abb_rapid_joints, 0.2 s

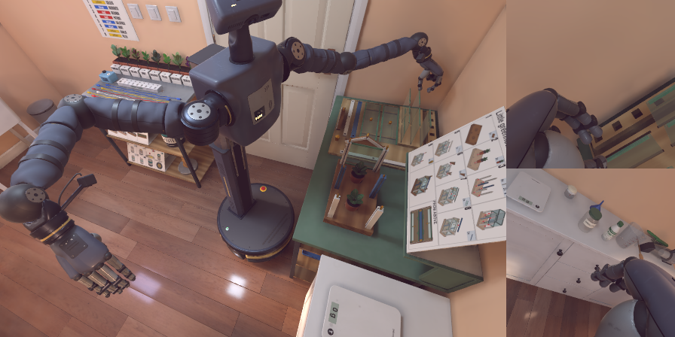R joints 75 144 -74 105 127 -65 -42, 160 -620 358, 0 0 -100, 100 0 0, 96, tips 15 -12 123, 21 106 124, 4 106 125, -13 107 122, -28 104 102. L joints 37 58 13 46 54 -70 -27, 515 730 192, 5 -7 -100, -96 -29 -3, 20, tips 15 -29 124, 24 -64 126, 7 -64 125, -10 -40 66, -21 -39 60. Torso joints 775. Base. Camera 555 -517 913, -44 44 -79, 77 63 -8
T_ROB_R: MoveAbsJ [75.5,144.4,-73.8,104.9,127.1,-65.4,-41.9], vmax, fine, tool0;
T_ROB_R: g_MoveTo 96.0;
T_ROB_R: Set_thumb [15.0,-12.1,123.0];
T_ROB_R: Set_index [21.1,105.7,124.2];
T_ROB_R: Set_middle [4.0,106.4,125.3];
T_ROB_R: Set_ring [-12.5,106.7,121.6];
T_ROB_R: Set_little [-28.2,104.4,102.2];
T_ROB_L: MoveAbsJ [36.7,57.7,13.3,45.5,53.9,-70.4,-27.4], vmax, fine, tool0;
T_ROB_L: g_MoveTo 19.6;
T_ROB_L: Set_thumb [14.7,-29.4,124.1];
T_ROB_L: Set_index [24.1,-64.0,125.5];
T_ROB_L: Set_middle [6.9,-63.9,125.1];
T_ROB_L: Set_ring [-9.8,-40.3,66.4];
T_ROB_L: Set_little [-21.5,-38.6,59.8];
Set_torso [775.4];
Set_base [0.0,0.0,0.0];

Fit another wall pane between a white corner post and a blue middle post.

T_ROB_R: MoveAbsJ [75.5,144.4,-73.8,104.8,127.1,-65.4,-41.9], vmax, fine, tool0;
T_ROB_R: Set_thumb [14.9,-12.0,123.1];
T_ROB_R: Set_index [21.1,105.6,124.3];
T_ROB_R: Set_ring [-12.6,106.7,121.6];
T_ROB_L: MoveAbsJ [35.1,56.9,13.7,45.5,53.3,-68.3,-27.0], vmax, fine, tool0;
T_ROB_L: g_MoveTo 19.8;
T_ROB_L: Set_thumb [14.7,-30.0,124.1];
T_ROB_L: Set_middle [7.0,-63.8,125.1];
T_ROB_L: Set_little [-21.2,-38.6,59.8];
